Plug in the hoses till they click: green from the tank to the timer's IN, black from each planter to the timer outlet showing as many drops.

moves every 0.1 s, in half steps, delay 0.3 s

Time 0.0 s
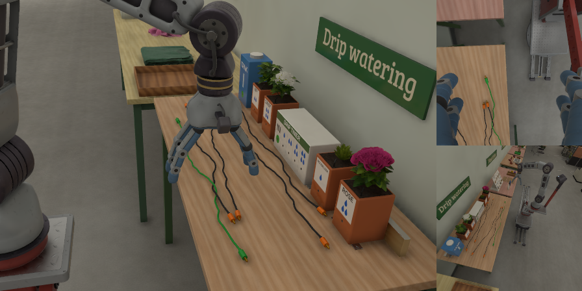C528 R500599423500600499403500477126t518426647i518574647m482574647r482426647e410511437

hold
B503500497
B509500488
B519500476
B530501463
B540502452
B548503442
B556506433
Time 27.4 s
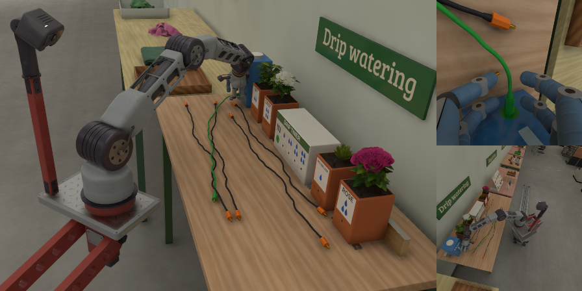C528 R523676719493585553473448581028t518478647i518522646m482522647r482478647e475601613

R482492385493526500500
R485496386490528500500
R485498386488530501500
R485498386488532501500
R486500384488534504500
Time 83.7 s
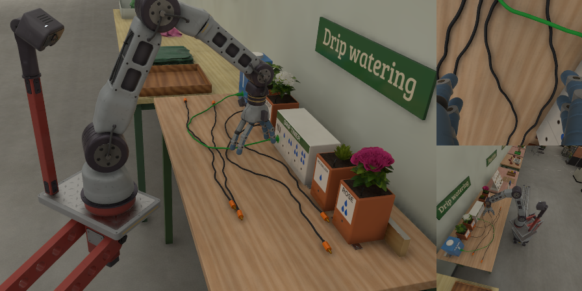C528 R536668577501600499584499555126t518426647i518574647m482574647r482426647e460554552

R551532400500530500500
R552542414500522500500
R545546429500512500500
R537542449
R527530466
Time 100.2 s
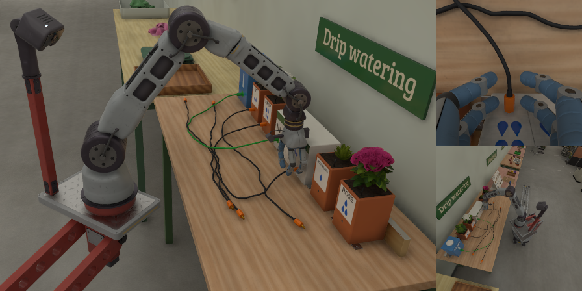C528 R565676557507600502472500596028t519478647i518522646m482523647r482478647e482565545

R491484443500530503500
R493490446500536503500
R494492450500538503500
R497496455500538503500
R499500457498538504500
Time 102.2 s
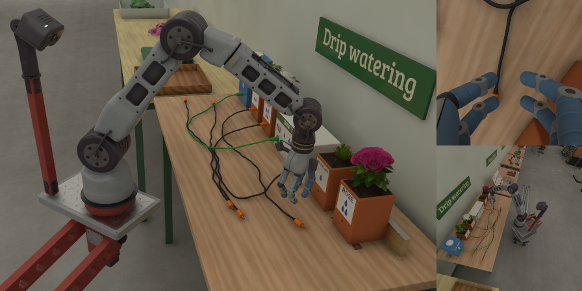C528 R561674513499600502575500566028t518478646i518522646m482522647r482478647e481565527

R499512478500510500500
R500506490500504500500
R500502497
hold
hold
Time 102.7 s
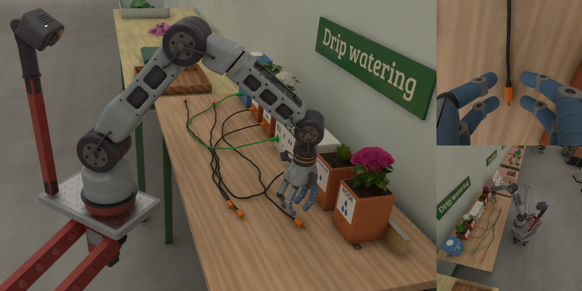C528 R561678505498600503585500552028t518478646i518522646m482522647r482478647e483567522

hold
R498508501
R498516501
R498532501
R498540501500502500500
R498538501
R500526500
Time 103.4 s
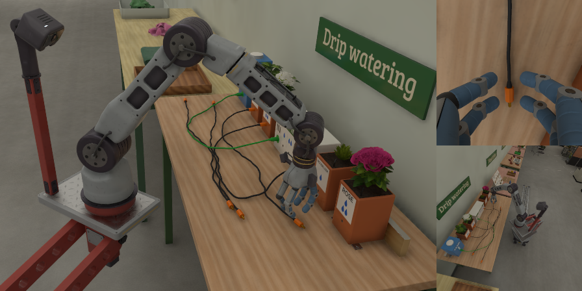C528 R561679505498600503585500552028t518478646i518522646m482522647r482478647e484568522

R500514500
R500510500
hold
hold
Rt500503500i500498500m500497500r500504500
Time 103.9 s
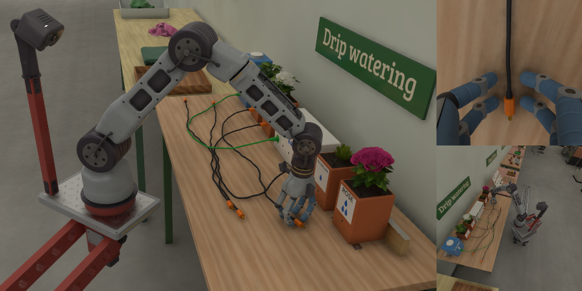C528 R561687505498600503586500552028t518478646i518522646m482522647r482478647e487570521

Rt500504500i500496500m500495500r500505500
Rt500504500r500505500
Rt500504500i500496500m500495500r500505500
Rt500504500i500496500m500495500r500505500
Rt500504500i500496500m500495500r500505500
Rt500504500i500496500m500495500r500505500
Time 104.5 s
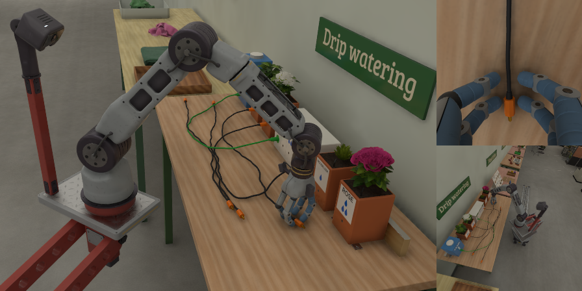C528 R561687505498600503586500552020t518482646i518518646m482518647r482482647e487570521

Rt500504500i500496500m500495500r500502500
Rt500504501i500496501m500500499r500500499
Rt500504500i500496500m500500499r500500499
Rt500505500i500495500
Rt500506500i500495500r500499500
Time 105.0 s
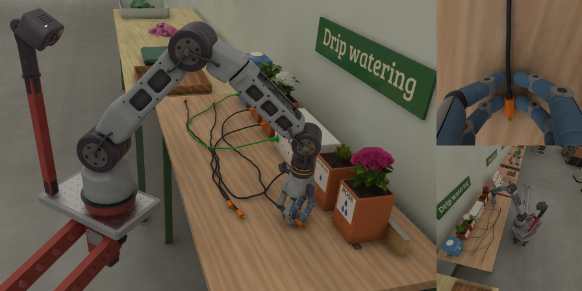C528 R561687505499600503586500552008t518489646i518513646m482514647r482485647e487570521

Ri500495500m500501501
Rt500507499i500494499
Rt500507499i500492499
Rt500504498i500495498m500498500r500501500
Rt500516492i500478489m500481492r500518493
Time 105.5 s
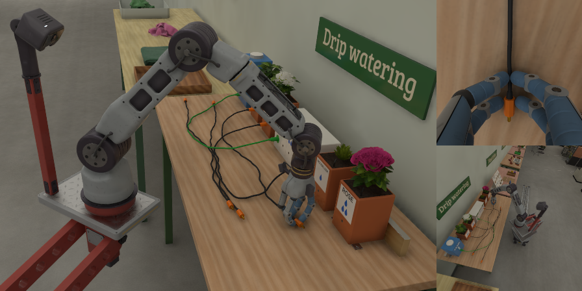C528 R561687505498600503586500552000t518493648i518509648m482515646r482484646e487570521

Rt500528483i500463475m500465480r500534482
Rt500535476i500454464m500458471r500542472
Rt500534476
hold
Rr500539473
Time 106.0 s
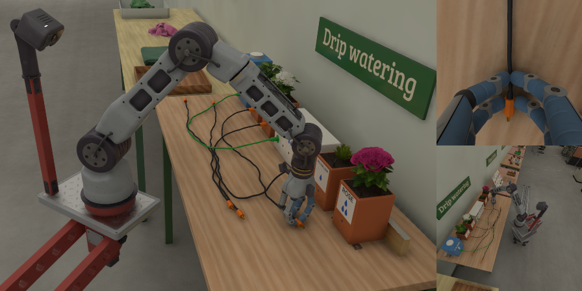C528 R561687505498600503586500551000t518495648i518509648m482513646r482488645e487570521

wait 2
R498492501
R495478503500498500500
R492454506499494498500
R488438511499486498500
R483422524497476500500
R476418542497470500500
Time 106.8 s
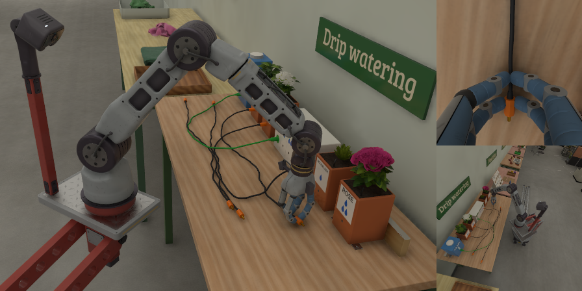C528 R560684506498600503585500552000t518495648i518509648m482513646r482488645e486570521

R473426561499464498500
R471446573499462498500
R474468580499462498500
R472482581499462498500
R475492582499462498500
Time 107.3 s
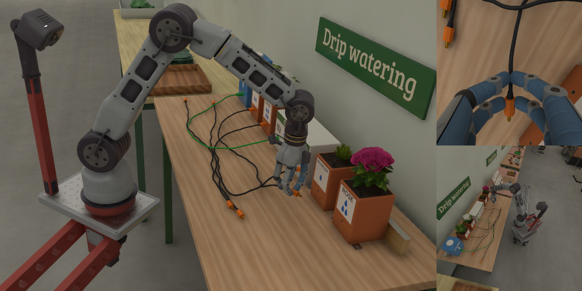C528 R555666515500600501571500571000t518495648i518509648m482513646r482488645e474561527

R475496579499462498500
R477498578499462498500
R477498578500462497500
R477498578500462497500
R479500577500462497500
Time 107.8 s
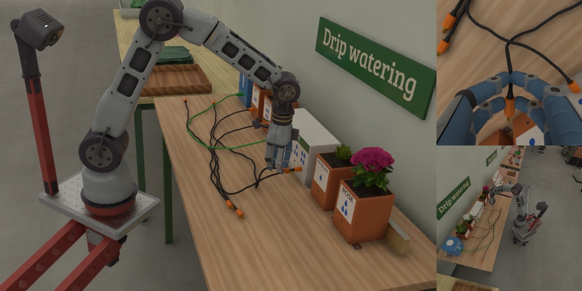C528 R549663536501600499544500590000t518495648i518509648m482513646r482488645e466556536

R481502577500462497500
R487508581500462497500
R493518583500462497500
R502530585500462497500
R515544583500462497500
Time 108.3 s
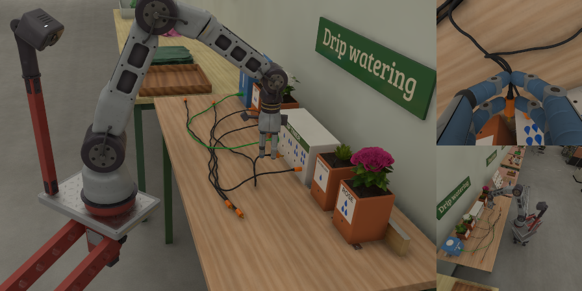C528 R545663555504600499511500599000t519495648i518509648m482513646r482488645e461554542

R524556579500464497500
R529558565502470496500
R528550549503478498500
R523538533
R516526523
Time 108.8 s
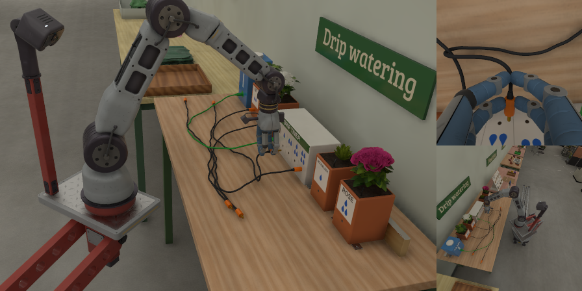C528 R548673576506600501479501598000t519495648i518509648m482513646r482488645e467557551

R507512513
hold
hold
hold
R502500499500498500500
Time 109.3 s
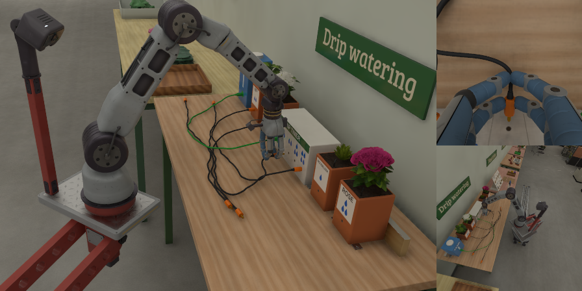C528 R552680583507600502472500596000t519495648i518509648m482513646r482488645e475563556

R507500500
R510498500500498500500
R511498502500496500500
R510498500
R511500502
R510498503
R510500503
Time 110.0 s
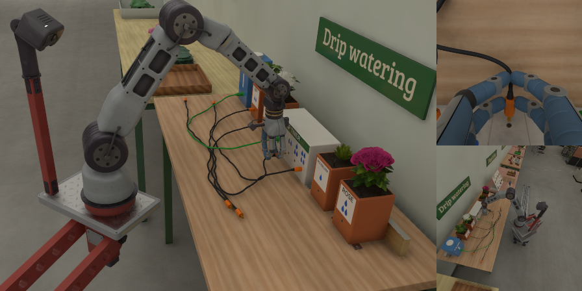C528 R554679582507600502470500595000t519495648i518509648m482513646r482488645e476563556

R510498503
R510498503
R510494503
R512492503
R512492503
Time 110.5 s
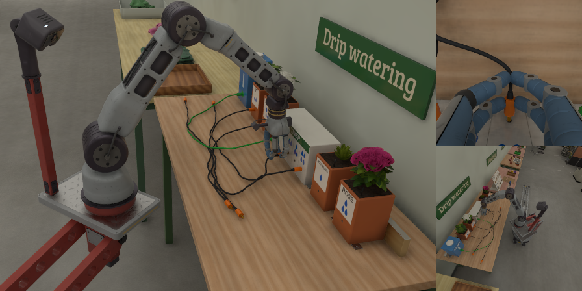C528 R556679583507600502469500595000t519495648i518509648m482513646r482488645e478564556

R512492503
R512492503500500497500
R515494504
R518494504
R518494504
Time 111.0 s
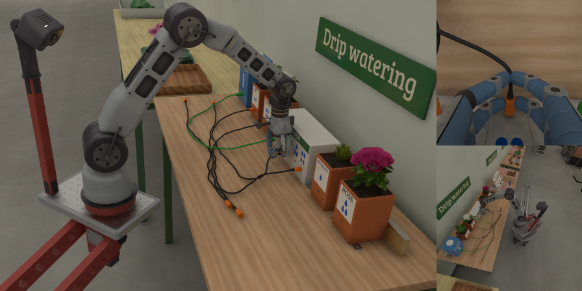C528 R558678583506600502469500595000t519495648i518509648m482513646r482488645e479565557

R515494504
hold
hold
R508494501
R503494500
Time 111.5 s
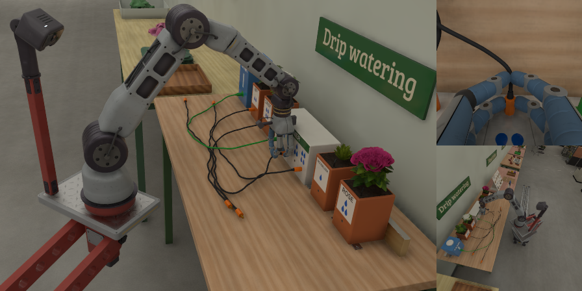C528 R560678584505600502469500595000t519495648i518509648m482513646r482488645e480566557

R500494500
R497494500
hold
hold
Rt500533477i500455465
Rt500522485i500466477m500468481r500529483
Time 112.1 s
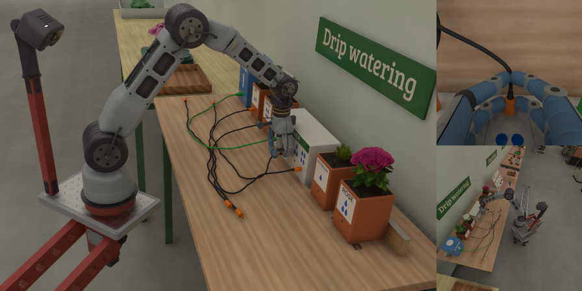C528 R559678584506600502469500595000t519495648i518509648m482513646r482488645e480566557

Rt500501495i500491493m500490495r500508496
R500494500t500485499i500511498m500507500r500492501
Rt500483500i500515499m500509500r500490501
Rt500484501i500517501m500510501r500490501
Rt500494500i500508501m500505500r500495500
R499500498t499500500i500502501m500501500r500499500
R497492495t500502500
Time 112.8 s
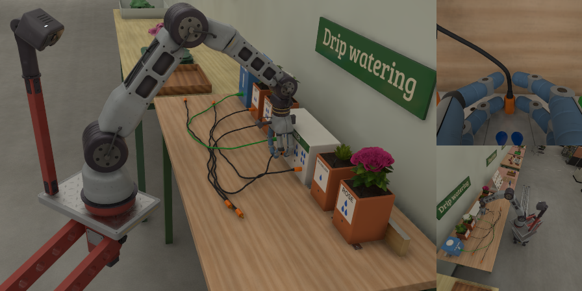C528 R559677584507600502469500595016t519483646i518515645m482517646r482483646e479565557

R489484488i500499500
R478472476i500499500
R469466460500504500500
R460466445500516503500
R456474435500530503500
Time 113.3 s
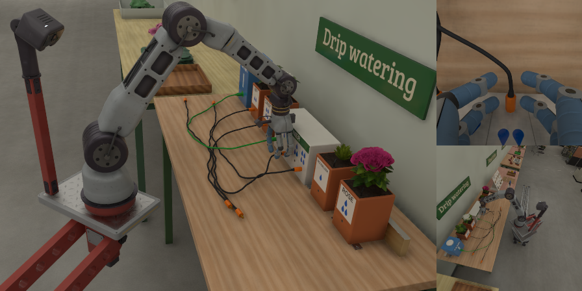C528 R558676583507600502469500595029t518478646i518523647m482522646r482478646e478564556

R457482433500536503500
R461490435500538503500
R467496440498538504500
R469498443498538504500
R472500447500538503500
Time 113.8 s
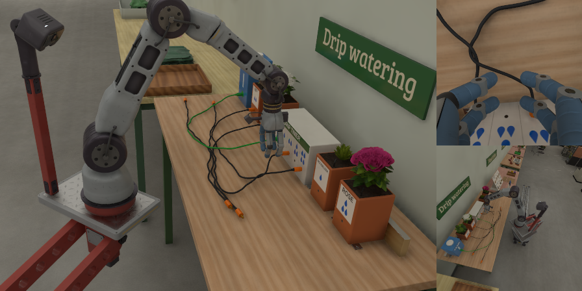C528 R549669570507600501486500599028t519478646i518522647m482522646r482478646e467557549

R470500448501538504500
R473500448501538504500
R474498450500538503500
R475500451500538503500
R475498451500538503500
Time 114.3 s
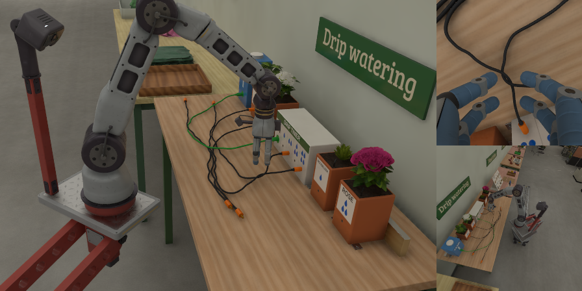C528 R540668555504600500519500598028t519478646i518522647m482522646r482478646e460553543

R476502449501538504500
R476500449502538503500
R476502449502538503500
R474504447501538502500
R475508444500538503500
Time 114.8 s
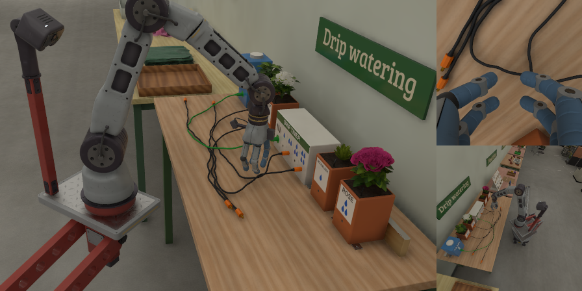C528 R534668543501600499550500587028t519478646i518522647m482522646r482478646e456551539

R474512443501538502500
R473518441501538502500
R470524440501536502500
R473528445502532503500
R478530452501526502500
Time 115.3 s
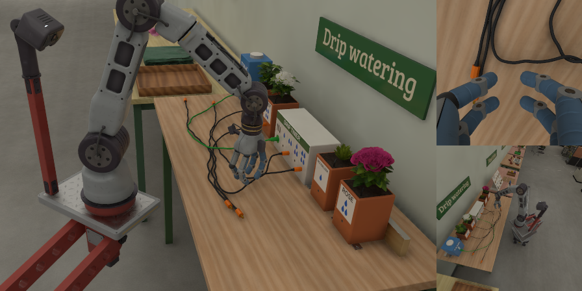C528 R527670529499600501576500565028t519478646i518522647m482522646r482478646e452550534

R483526463500518500500
R487520475500508500500
R493510487
hold
hold
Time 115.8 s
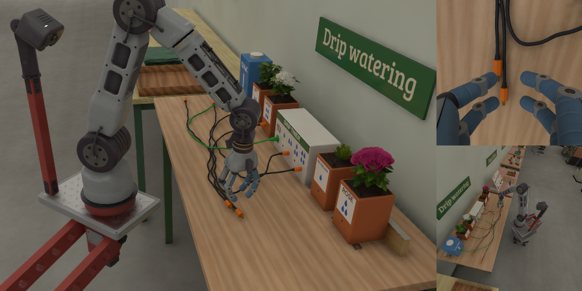C528 R520677517499600503590500544028t519478646i518522647m482522646r482478646e453551530

hold
R504502495500502500500
R506506488t500505499i500492498m500493498r500507498
R513514476500504500500t500501500i500499500m500499500r500501500
R515522470500506500500t500502499i500496499m500497499r500504499
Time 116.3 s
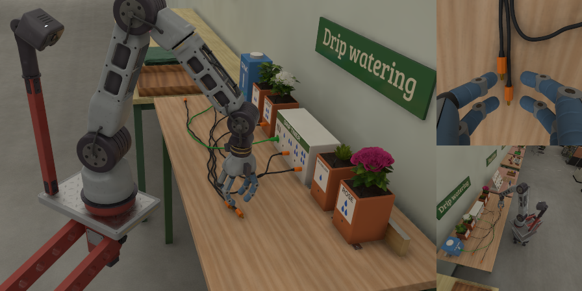C528 R520678515499600503590500543028t519478646i518522647m482522646r482478646e453551529

R515532470500506500500t500508497i500488496m500489496r500512496
R510536476498504501500t500501500i500498500m500499500r500501500
R507532485t500503500i500495499m500495499r500505499
R505522494t500495502i500508503m500507503r500492503
R512512506500496500500r500494502
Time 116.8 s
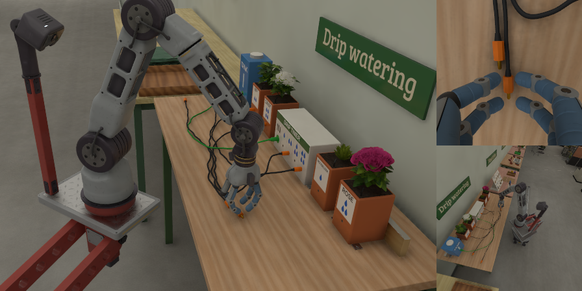C528 R523683509499600504592500540012t518485644i518513644m482513644r482487644e459553526

R519504516500492500500
R519500526500488500500
R512500531500486500500i500501500
R506500533500484500500
R500500532502486499500
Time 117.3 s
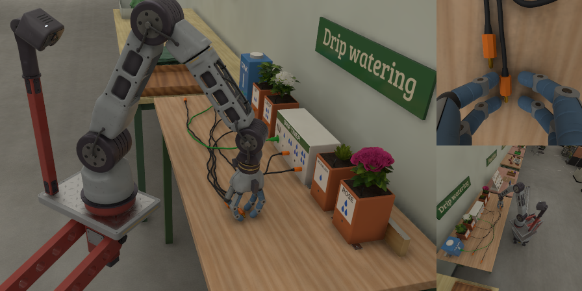C528 R526687509498600503591500542023t518480646i518519647m482519646r482481646e464556524

R495502528502490499500
R491504521500492500500
R494502512
hold
R500502500
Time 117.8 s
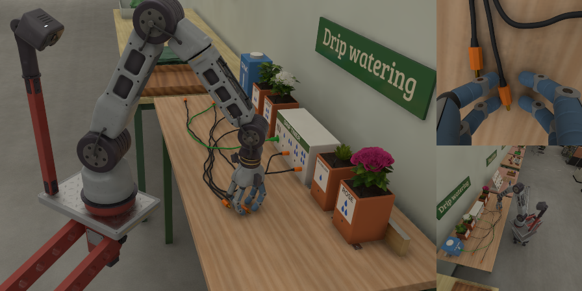C528 R526687517498600503585500552024t518480646i518520647m482519646r482481646e465556528

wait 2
R495500506500496500500t500497501i500503500m500504501r500496501
R488498511500490500500m500505501r500495501
R484500512500488500500t500498500m500505501
R485504510500488500500m500502500r500498500
Rr500500499
Rm500500499
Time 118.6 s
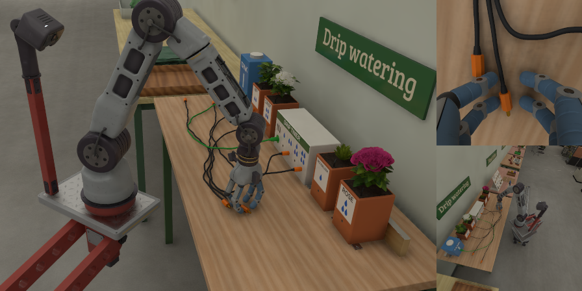C528 R525687519498600502583500556028t518478647i518522647m482522647r482478647e463555529

R498502501
R498502501
Rm500500501
Rr500500501
Rt500503500i500497500m500499501r500502501
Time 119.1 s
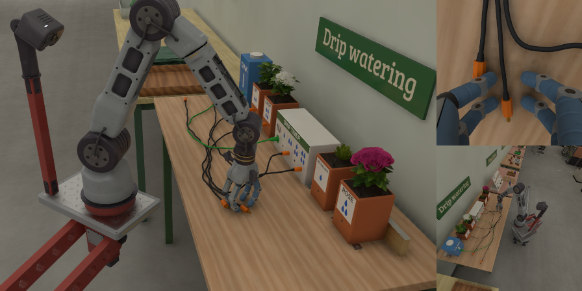C528 R523687520498600502580500560029t518477647i518523647m482523646r482477646e462554530

R499502498t500505500i500494500m500496500r500504500
Rt500505500m500495500r500505500
Rt500505500i500494500m500495500r500505500
Rt500505500i500494500m500495500r500505500
Rt500505500i500494500m500495500r500505500
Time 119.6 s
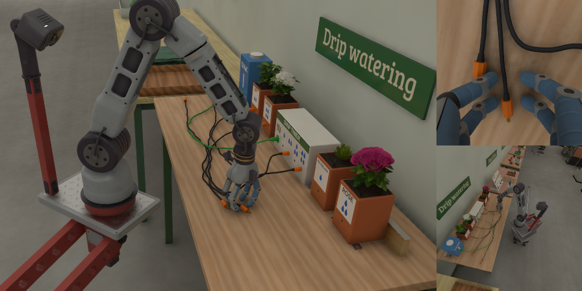C528 R523687520498600502580500560024t518480647i518520647m482522647r482478647e462554530

Rt500505500i500494500m500495500r500505500
Rt500505500i500494500m500495500r500505500
Rt500505500i500494500m500495500r500505500
Rt500505500i500494500m500499500r500501500
Rt500505500i500494500
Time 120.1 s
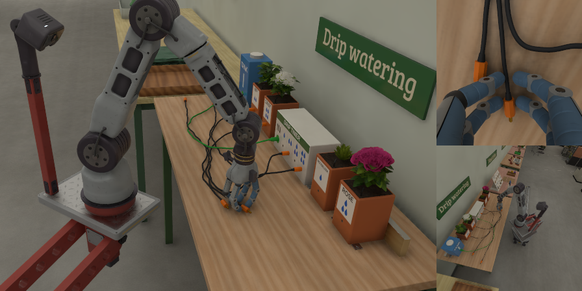C528 R523687520498600502580500560008t519488647i518512647m482516647r482484647e462554530

Rt500506500i500492499
Rt500504498i500494498m500499499r500502499
Rt500514493i500481490m500483493r500517493
Rt500525485i500465477m500467482r500533482
Rt500534477i500454463m500456470r500544470
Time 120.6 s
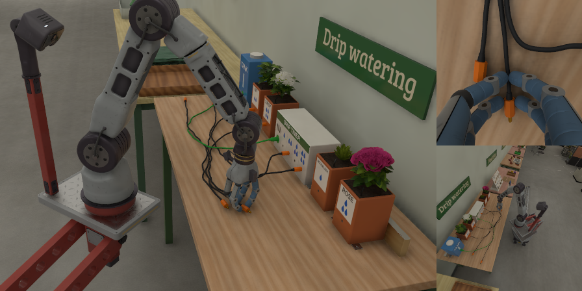C528 R523687520498600502580500560000t519492648i518507649m482515647r482485647e462554530

hold
R500498500
R500490500
R506478501500496500500
R511464502500488500500
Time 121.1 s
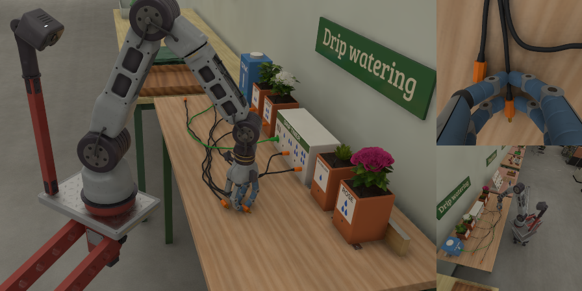C528 R523687520498600502580500560000t519493647i518506648m482512646r482488646e462554530

R517456503499480498500
R521452502499472498500
R527456503499466498500
R536464502498464497500
R540472504498462497500
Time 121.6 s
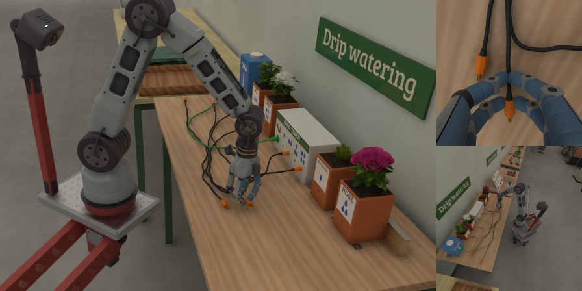C528 R525681521498600502575500566000t519493647i518506648m482512646r482488646e459553530

R541482505498462497500
R542490504498462497500
R542496504499464496500
R544500503499464496500
R542504504499462496500
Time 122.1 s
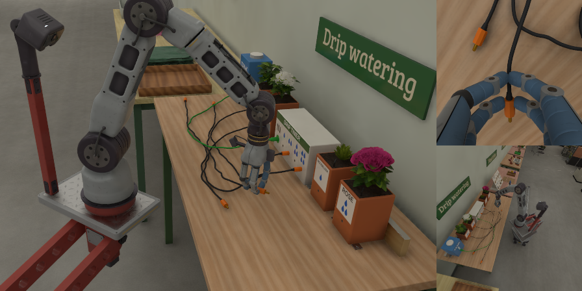C528 R533672521500600500551500586000t519493648i518506648m482512646r482488646e459553532

R544504503499462496500
R544506503499462496500
R547510503499464496500
R548512505500464497500
R550514504500462497500
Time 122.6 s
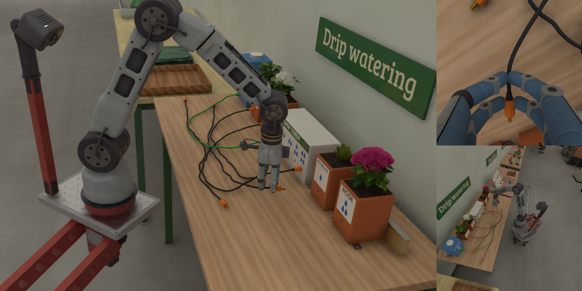C528 R544672522503600499521500598000t519493648i518505648m482512646r482488646e465556532

R551516506499462496500
R552518507499466496500
R549518507500472497500
R543518506500480497500
R535514504500490497500
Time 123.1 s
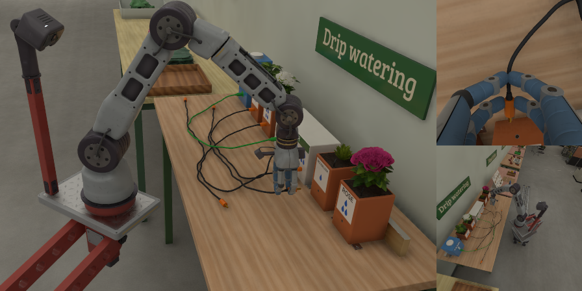C528 R556675523506600501489500599000t519493648i518505648m482512646r482488646e475560531

R523510505
R511506502
hold
hold
hold
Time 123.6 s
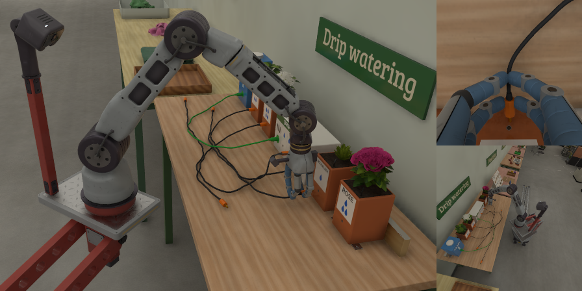C528 R566679524507600502474500597000t519493648i518505648m482512646r482488646e483566531

hold
R506500501500502500500
R511500502
R511500502501504502500
R511500502
R511500502500502500500
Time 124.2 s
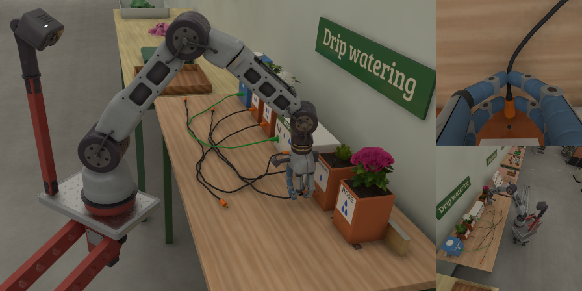C528 R567679524508600502475500597000t519492648i518505647m482512646r482488646e483566531

R512500503
R510498503
R510498503
R511494502
R512494503
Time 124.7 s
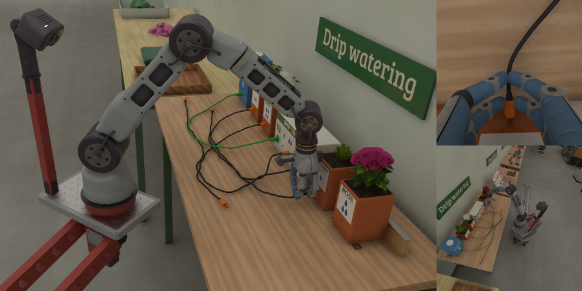C528 R570679525507600502477500597000t519492648i518505647m482512646r482488646e485568531

R512492503
R512494503
R515494504
R518496504
R518496504
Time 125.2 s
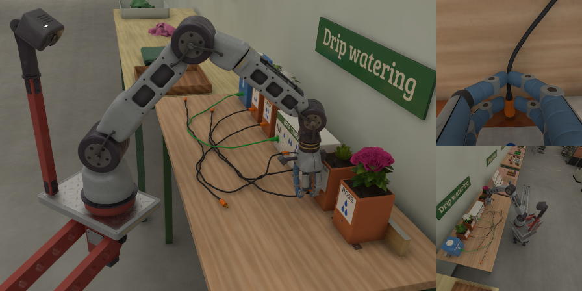C528 R572679525507600502477500597000t519492648i518505647m482512646r482488646e486569531

R518496504
hold
hold
R510496503
R503496500
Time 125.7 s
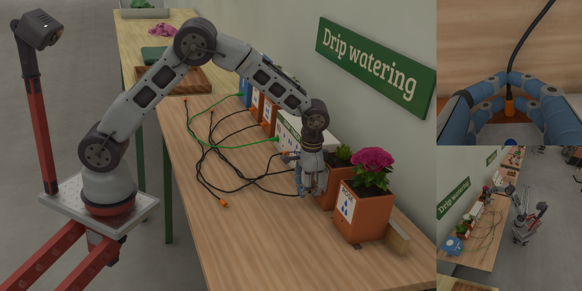C528 R573678526506600502477500597000t519492648i518505647m482512646r482488646e488570531

R499496498
R496496498
hold
hold
R499498498i500457465m500458471r500542471
R500498500t500524485i500468477m500468481r500532481
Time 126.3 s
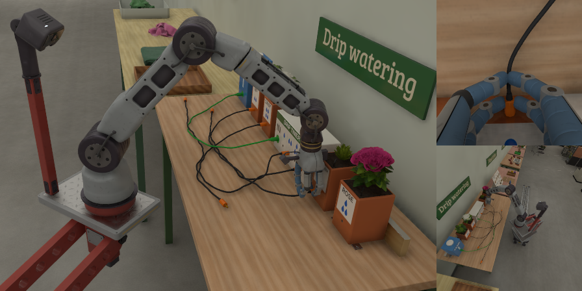C528 R573678526507600502477500597000t519492648i518505647m482512646r482488646e487569531

Rt500503495i500494493m500490495r500510495
Rt500488499i500514499m500507500r500493500
Rt500485500i500518500m500510500r500490500
R500498500t500485501i500519501m500510500r500490500
Rt500494501i500509501m500506501r500494501
R500498500t500499500i500502500m500501500r500499500
R494492499t500502500i500498500r500501500
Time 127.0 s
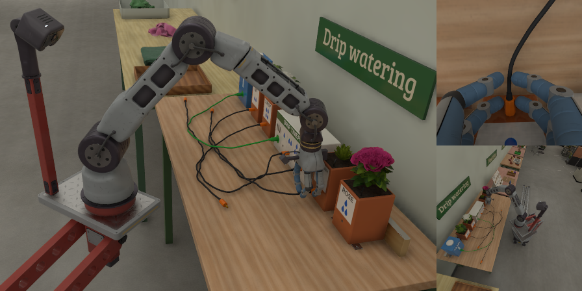C528 R573678526507600502477500597016t519483646i518515646m482517646r482483646e487569531

R483482497m500499500
R465472496500502500500
R450466496500506500500
R436468497500518503500
R427476498500530503500
